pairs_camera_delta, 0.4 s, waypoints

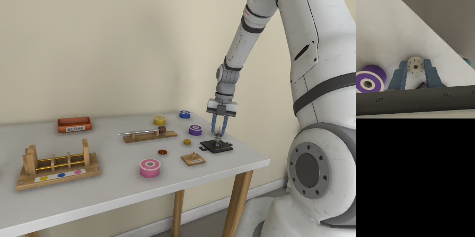R 162 47 803, -9 94 34, 95 18 -24, 29. Base. Camera 324, 9 -94 -34

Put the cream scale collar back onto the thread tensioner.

position x=+1 y=-52 z=-41 rotation rx=+0.1 ry=-1.4 rz=-0.7 grip=-6 | base forward=+0 left=+0 turn_left=+0.0
